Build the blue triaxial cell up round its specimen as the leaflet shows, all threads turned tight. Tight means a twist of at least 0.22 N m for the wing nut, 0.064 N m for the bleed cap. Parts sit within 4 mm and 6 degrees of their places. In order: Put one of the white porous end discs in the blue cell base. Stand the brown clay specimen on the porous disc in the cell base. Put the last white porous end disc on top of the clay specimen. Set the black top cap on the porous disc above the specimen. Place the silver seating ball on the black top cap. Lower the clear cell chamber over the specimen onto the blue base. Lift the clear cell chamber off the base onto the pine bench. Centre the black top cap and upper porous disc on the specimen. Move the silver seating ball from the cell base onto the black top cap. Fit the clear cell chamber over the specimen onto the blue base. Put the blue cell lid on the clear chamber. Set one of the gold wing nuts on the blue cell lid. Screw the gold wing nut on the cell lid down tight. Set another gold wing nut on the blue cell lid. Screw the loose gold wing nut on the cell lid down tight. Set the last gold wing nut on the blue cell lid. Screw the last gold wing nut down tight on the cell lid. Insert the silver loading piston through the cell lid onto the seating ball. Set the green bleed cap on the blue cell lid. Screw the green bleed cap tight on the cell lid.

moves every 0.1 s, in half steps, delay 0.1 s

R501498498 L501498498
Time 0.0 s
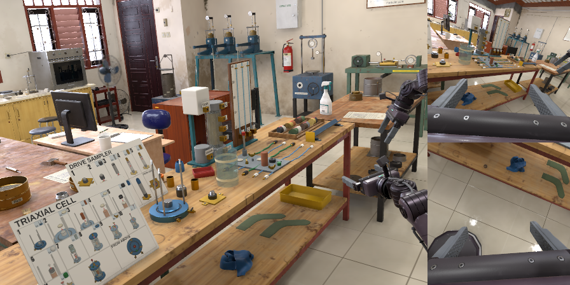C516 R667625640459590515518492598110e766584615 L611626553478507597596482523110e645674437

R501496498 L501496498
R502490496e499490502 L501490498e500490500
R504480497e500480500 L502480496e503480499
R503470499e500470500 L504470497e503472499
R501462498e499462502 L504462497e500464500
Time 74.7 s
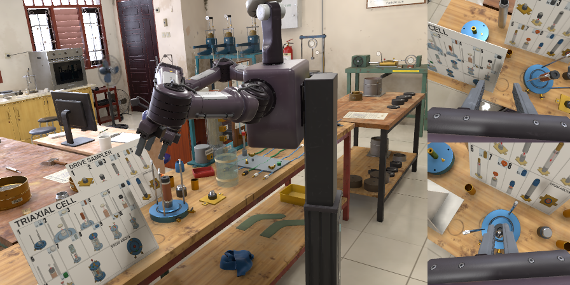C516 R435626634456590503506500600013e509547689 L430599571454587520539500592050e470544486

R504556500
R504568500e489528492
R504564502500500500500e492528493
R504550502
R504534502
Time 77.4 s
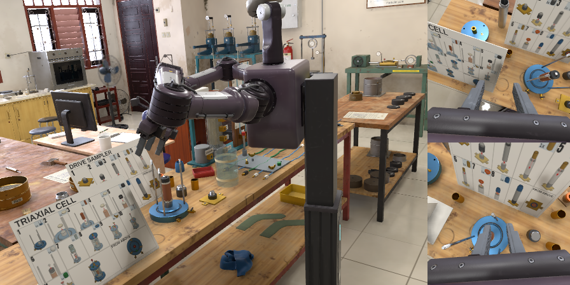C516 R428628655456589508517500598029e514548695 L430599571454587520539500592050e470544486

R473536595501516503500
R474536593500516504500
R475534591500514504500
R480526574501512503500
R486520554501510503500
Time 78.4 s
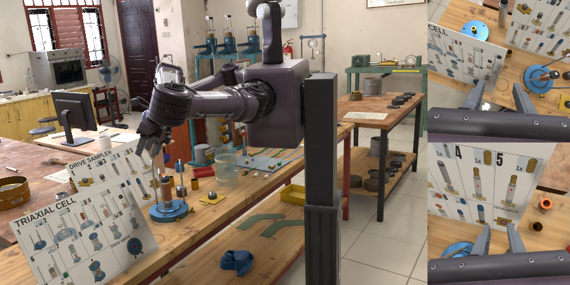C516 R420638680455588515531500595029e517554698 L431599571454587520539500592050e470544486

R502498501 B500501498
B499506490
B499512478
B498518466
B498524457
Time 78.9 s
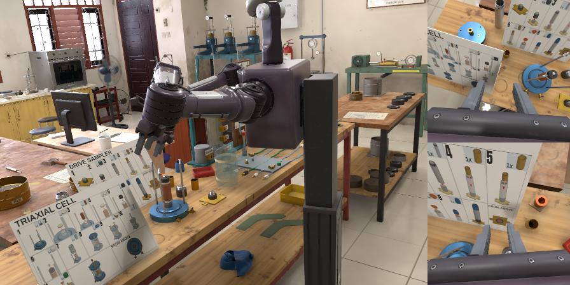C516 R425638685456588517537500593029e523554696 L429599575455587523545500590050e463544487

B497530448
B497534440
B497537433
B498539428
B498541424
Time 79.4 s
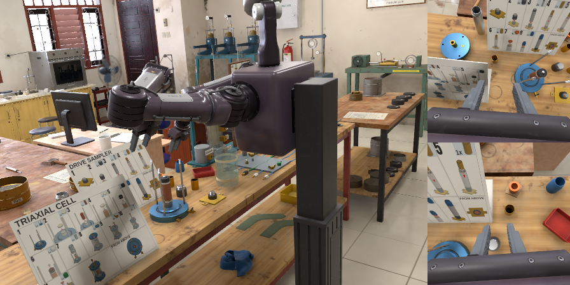C516 R446637696461588527558500581029e544554684 L423599588462587533564500577050e436544495

B498542423
B498542423
B498541426
B497539429
B497536434
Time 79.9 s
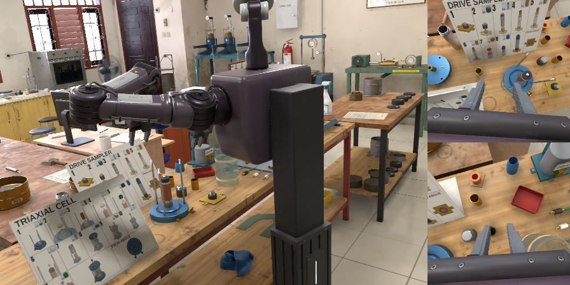C516 R473638703471588537579500561029e564554664 L421599607473587542584500555050e407544514

B498532442
B498528450
B498522459
B498516469
B499510480
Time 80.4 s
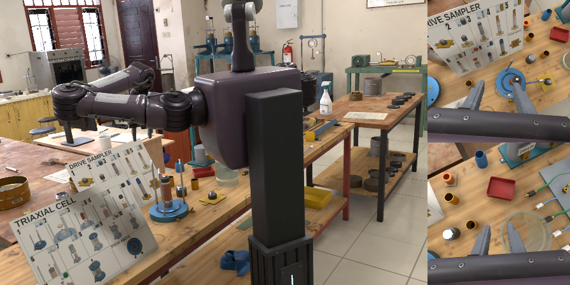C516 R491638704478588542589500546029e574554649 L423599618481587546592499539050e392544530

B499505492
hold
hold
hold
hold
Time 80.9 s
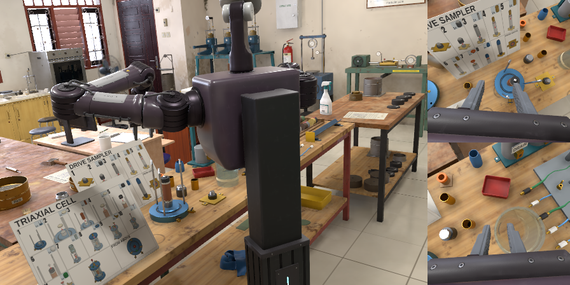C516 R493638703479588542589500545029e574554648 L423599619481587547593500538050e391544530

R496518491
R493540484
R496552486
R498550495
R501542498
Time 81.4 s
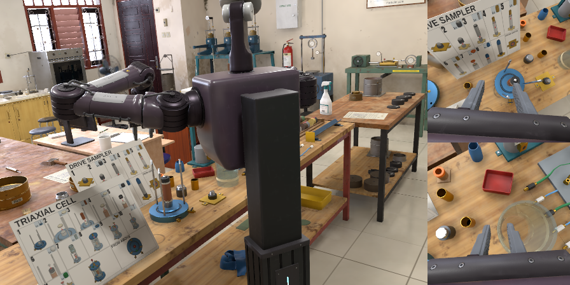C516 R491648702479588542589500545029e572559648 L423599619481587547593500538050e391544530

R504530497
R504512497
hold
hold
R501498498500500500471
hold
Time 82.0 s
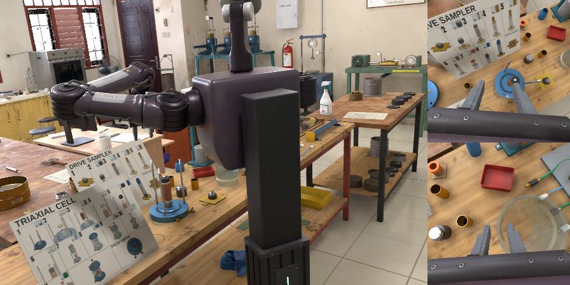C516 R492652701479588542589500545029e571561648 L423599619481587547593500538050e391544530

hold
R503498499
hold
hold
hold
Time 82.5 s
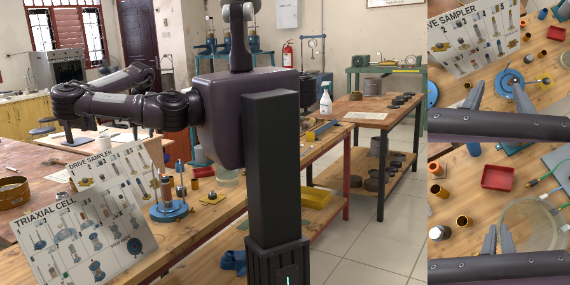C516 R491652702479588542589500545007e571561648 L423599619481587547593500538050e391544530

hold
R502470496
R499438493500498500500
R490412485502492501500
R482404467503484499500
R469412449503476499500
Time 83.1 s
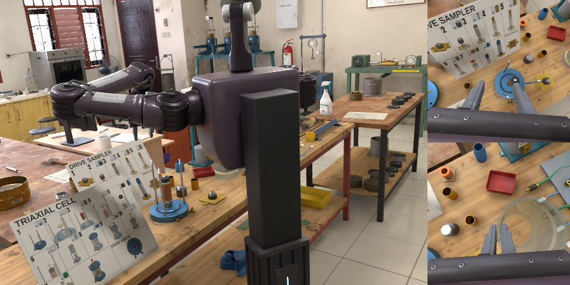C516 R489636698476588541586500551007e575554648 L423599619481587546593500538050e391544530

R458426436500468500500e494464499
R451436427500464500500e490464497
R452438426503462499500
R454440427503462499500
R454438427500464500500
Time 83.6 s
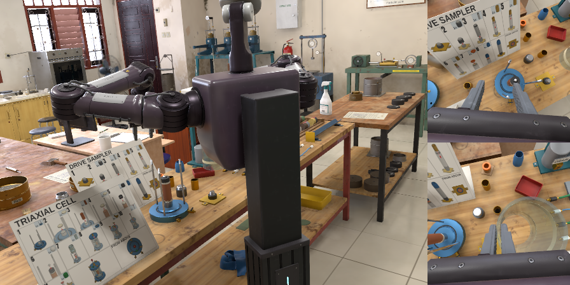C516 R476619679464588531565500576007e574545647 L423599619481587546593500538050e391544530

R455440425500464500500
R454438427502464501500
R454438427502464501500
R456438426503464499500
R456440426503464499500
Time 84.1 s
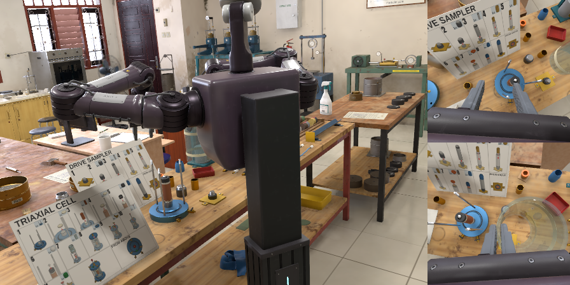C516 R463603659456588517536500593007e568537645 L423599619481587546593500538050e391544530

R455440425502462501500
R458444427502464501500e464468487
R458450427502464501500e460468485
R458464427502464501500
R459476425502464501500
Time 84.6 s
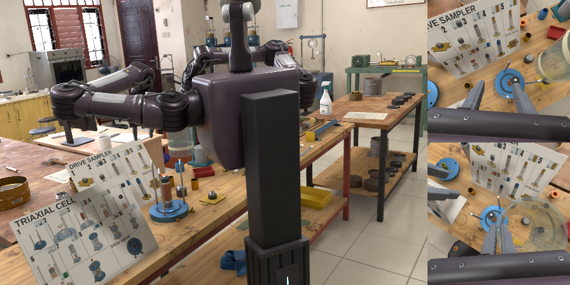C516 R450590638453588500501500600007e558530642 L423599619481587547593500538050e391544531

R458488427502464501500
R461494430502466501500
R470496442502472501500
R480496457502480501500
R492496477502490501500
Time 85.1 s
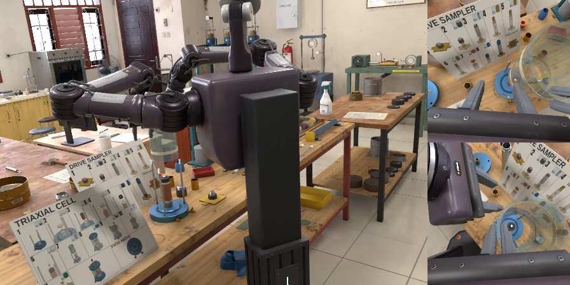C516 R440589622455589488473499596007e547528638 L422599618481587546593500538049e391544531

hold
hold
R501496494
R499500493
R499522493498496504500
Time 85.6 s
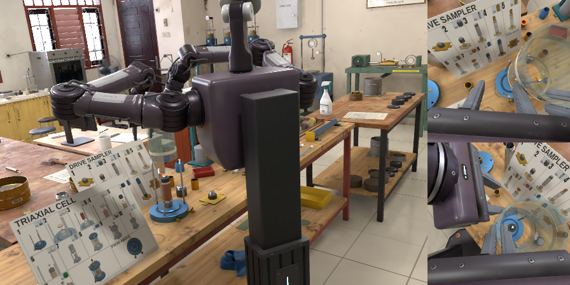C516 R440589622455589488472499596007e546528638 L423599618481587546593500538049e391544531

R499550493
R501580494
R502598492
R503606490
R504602489
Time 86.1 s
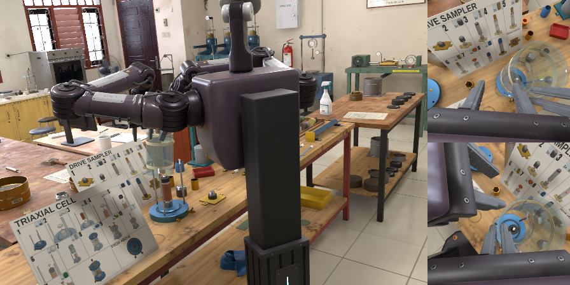C516 R439609621454587486470500596007e545539641 L423599619481587546593500538050e391543531

R508602502
R502596501
R504592500
R505584498
R505562498
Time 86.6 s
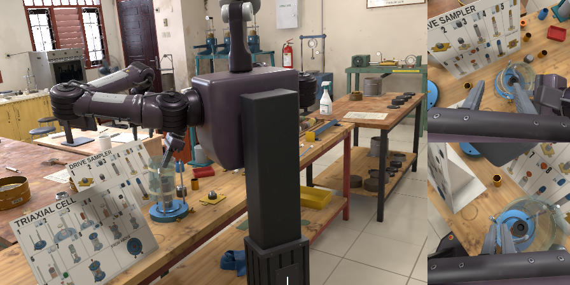C516 R439636621455588486470500596007e542553642 L423599619481587546593500538050e391543531

R504540500
R504526497
R504520497
R506524501
R506530506497500501521
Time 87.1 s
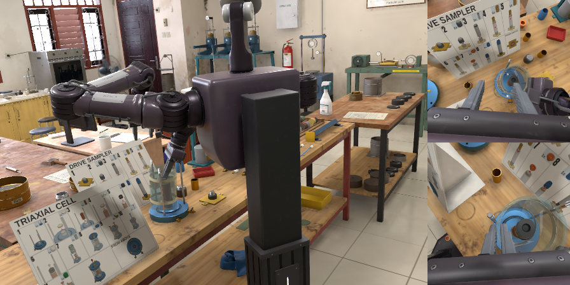C516 R438642620454588487470498596007e540556642 L423599618481586547593500538050e391543531

R508530507
hold
hold
R513526505
hold
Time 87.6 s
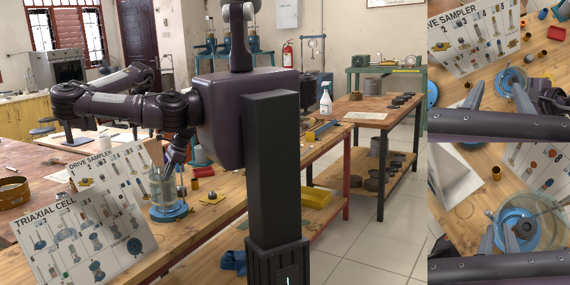C516 R439646621454588486471500596028e540559642 L423599620482587546593500538050e391544531

hold
hold
hold
hold
hold
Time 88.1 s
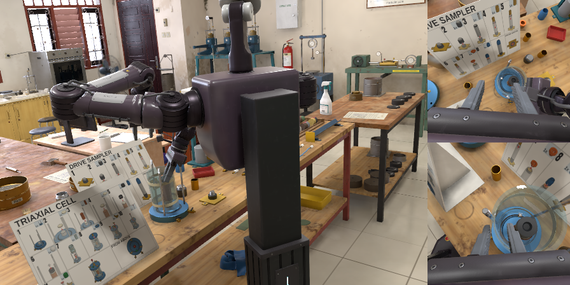C516 R439646621454588486471500596028e541559642 L423599619481587547593500538050e391544531

L499502497500510500496
L494504494500520500490e500508463
L489506492500526500500
L487508491502532501483
L487510491500536500500
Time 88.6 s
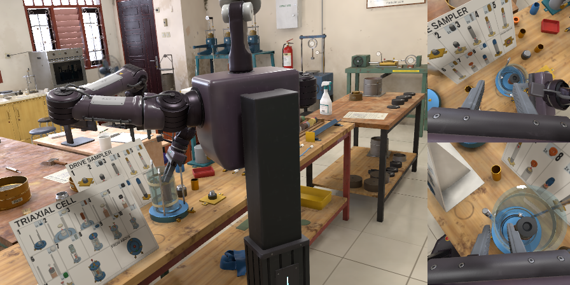C516 R439646621454588486471500596028e541559642 L420601618491586549598500519050e391548521

L487510491500536500477
L487510491500534500500
L488510489500534500500
L488508489500536500500
L485508490500536500500
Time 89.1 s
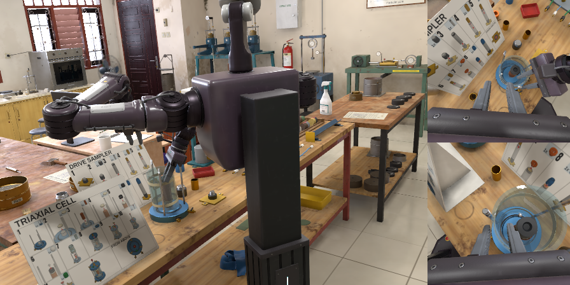C516 R439646621454588486471500596028e541559642 L416604615508587550599500485027e393554511

L485510490500534500500
L486510488500534500500
L488508489502536501500
R503498499502498501500 L488508489502536501500
R504496497502492496500 L486510488500534500500
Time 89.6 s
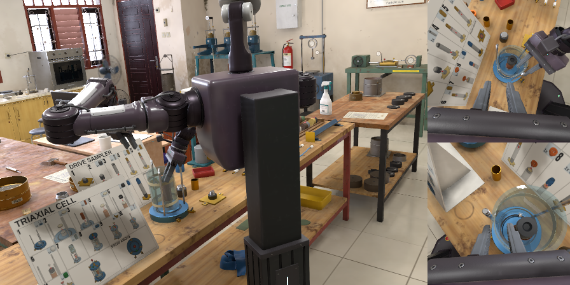C516 R439646621454588486470500595028e541558642 L411607613524586545588500453027e393555508

R504494497503484495500 L484510487499534502500
R502494496504476493500 L484510487499536502500
R503492495505472491500 L486508488500534500500
R500492496506476494500 L490506490500526500500
R502494496505482496500 L493504492500520500500
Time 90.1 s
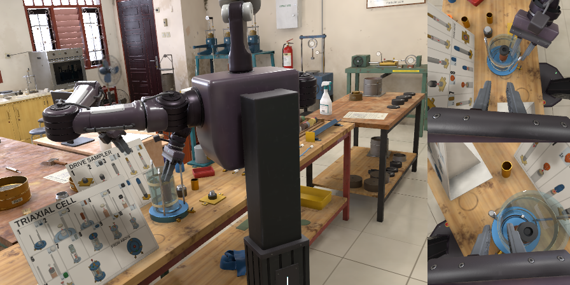C516 R439645620463591481451499587028e535554639 L406610610536586535570500429027e392554511

R504496497
hold
hold
R503498499500500500472
hold
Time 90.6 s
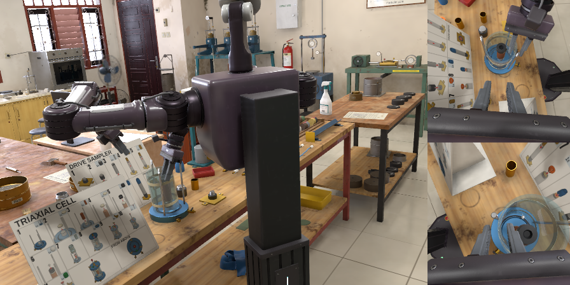C516 R439644620465592480447499585028e534553639 L406610609538586534567500426027e392554512

hold
hold
hold
hold
hold
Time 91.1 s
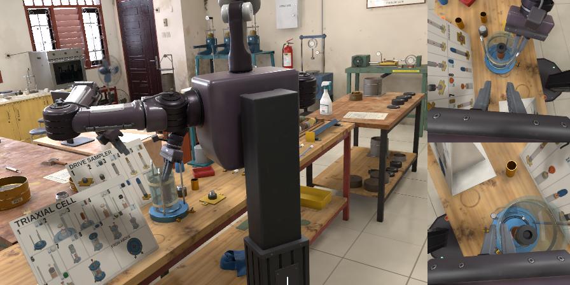C516 R439645620466592480447499585008e534553639 L406610609538586534567500426027e392554512

hold
hold
hold
hold
hold
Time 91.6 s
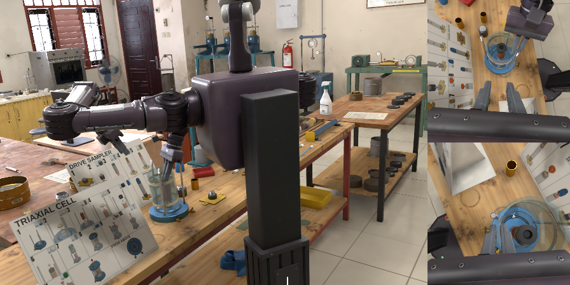C516 R439645620466592480447499585007e533553639 L406610609538586534567500426027e392554512

R505496498 L505498498
hold
hold
hold
R504494500501500503500
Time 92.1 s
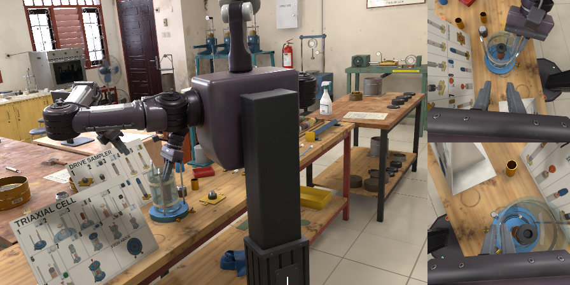C516 R439645620466592480447499585007e534553639 L406610609538586534567500426027e392554512

R508494502500500504500
R510494503498500504500
R511494504498500504500
R511492506497500505500
R509492505497500505500
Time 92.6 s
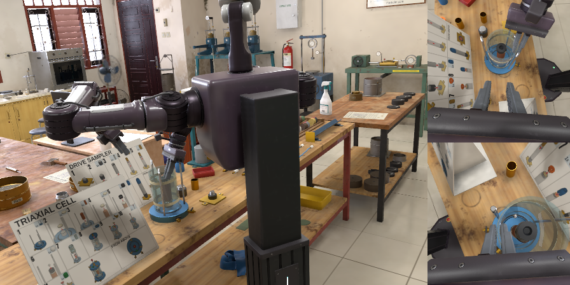C516 R441644621463590477447500585007e538554641 L406610609538586534567500426027e392554512

R510494503497500505500
R510492503500500504500
R508492502
R507492499
R508496498
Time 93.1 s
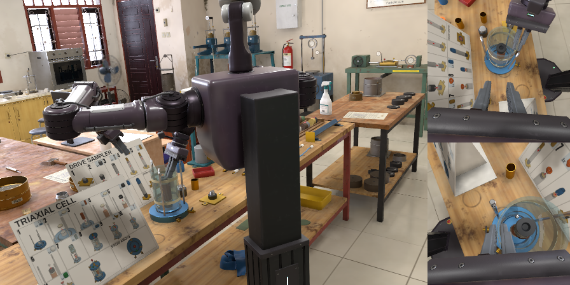C516 R442643622461589476447500585007e541554642 L406610609538586534567500426027e392554512

R509496500
R508494502
R508494502
hold
R505496498
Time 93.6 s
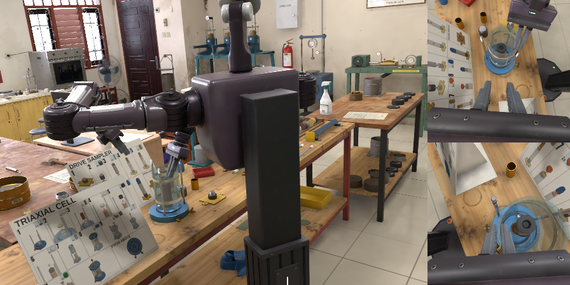C516 R444643622461589476448500585007e542554643 L406610609538586534567500426027e392554512

hold
hold
hold
R503486499501500503500
R501474498
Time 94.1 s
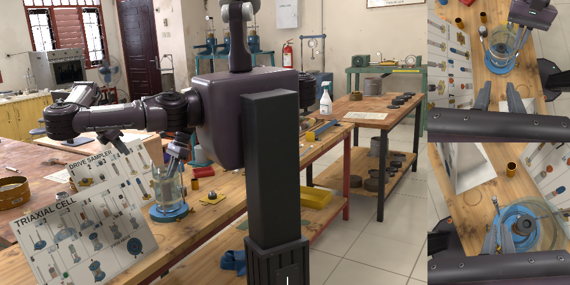C516 R444642622460589476448500585007e543553643 L406610609538586534567500426027e392554512

R498458499
R499444497
R499432497
R501424498e503458495
R503414499e504452493
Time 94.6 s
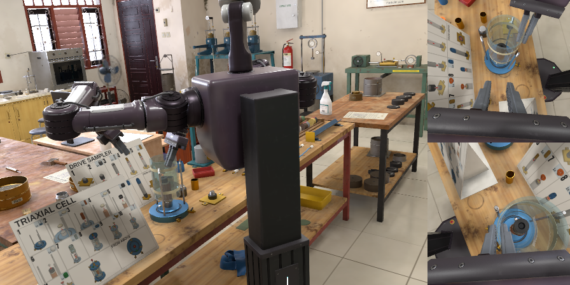C516 R443627622460589476448500585007e544545642 L406610609538586534567500426027e392554512

R504406500e507452492
R503402499e506452489
R504402497
R503402499
R503402499
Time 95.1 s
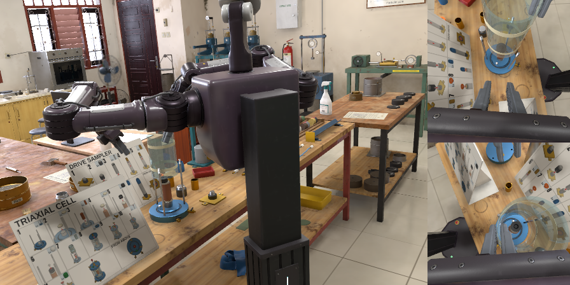C516 R443601622460589476448500585007e547532640 L406610609538586534567500426027e392554512

R503408499
R504416500
R511432513501510503500
R520450529501520503500
R529474543501528503500
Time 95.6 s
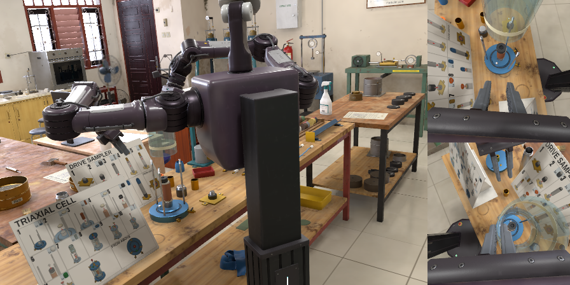C516 R445581627457588480457500590007e551523637 L406610609538586534567500426027e392554512

R536496552500534500500
R536508554500536500500
R535508553502536501500
R536508552502536501500
R537508552502536501500 L504498497
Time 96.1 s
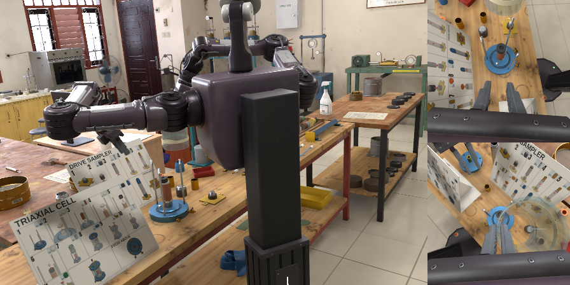C516 R454583640453588494487500599007e562525640 L406610609538586534567500426027e392554512

R539510553502536501500
R539510553502536501500
R539516553500536500500
R540520556500536500500 L504498500499500502506
R539524558502536501500 L511500506498492504500
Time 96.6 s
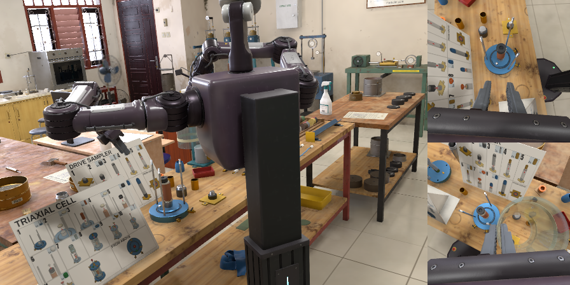C516 R464589658454588511525501597007e570529642 L406610610537587534568500426027e392554513

R541530559502536501500 L518502512495484504517
R543538558502536501500 L526504519493476508500
R545544564502536501500e513518505 L532506525491470509528
R545556564500536500500e508520507 L534506525491466509500e498480538
R545564564500534500500 L534506525489466508535
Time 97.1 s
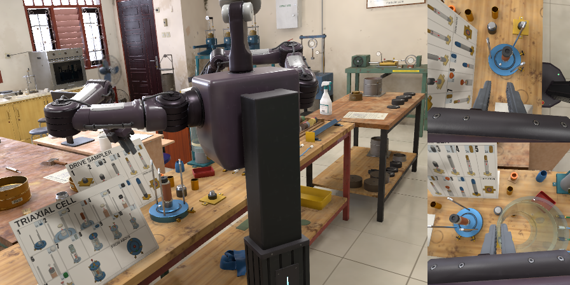C516 R475602675460588526557501582007e576535644 L414612616522592534584500446042e391552518

R543570563503532499500 L532506525489468508500
R542574560503530499500 L533508523490468506500
R542576557500528500500 L533506523488466505500
R543576555500528500500 L536506522488468505500
R540574552501526498500 L538506523488468505500
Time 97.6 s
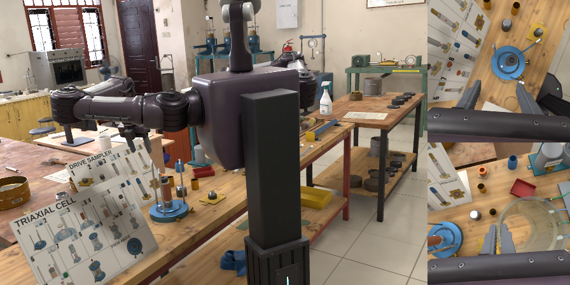C516 R485622691468588535575501566007e578545646 L421614623508595528596500472062e391546534

R534572546501524498500 L536506522487466502500e516468579
R526570535503518499500 L534506521487466502500e521460578
R520568522503514499500 L534508521487468502500e527460576
R512562511 L537514520487468499500e533466577
R505558503 L536522522488468500500e535472577
